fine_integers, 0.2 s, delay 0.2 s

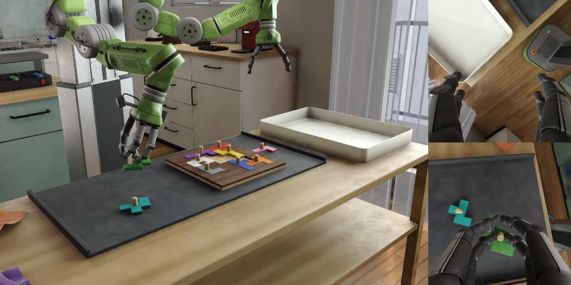R 407 -341 105, -20 -37 -91, -93 36 6, 0, tips 18 -4 146, 18 8 146, -18 14 147, -18 -11 147. L 401 408 216, 9 -7 -99, -85 -52 -4, 126, tips 18 74 147, 18 -74 147, -18 -74 147, -18 74 147. Base. Camera 1186 -1064 484, -55 77 -32, 82 58 -2
40743,-34079,10482,15575,-22496,2723,0,1842,-428,14599,1842,848,14618,-1842,1353,14720,-1842,-1134,14727,40061,40772,21589,27188,-15266,1850,12610,1842,7401,14657,1842,-7408,14653,-1842,-7408,14653,-1842,7408,14653,0,0,0

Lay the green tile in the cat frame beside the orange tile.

43517,-29653,10495,19161,-19714,3441,0,1842,-176,14425,1842,548,14418,-1842,689,14506,-1842,-381,14429,40044,40772,21594,27187,-15265,1856,12610,1842,7401,14657,1842,-7408,14653,-1842,-7408,14653,-1842,7408,14653,-5,-8,1
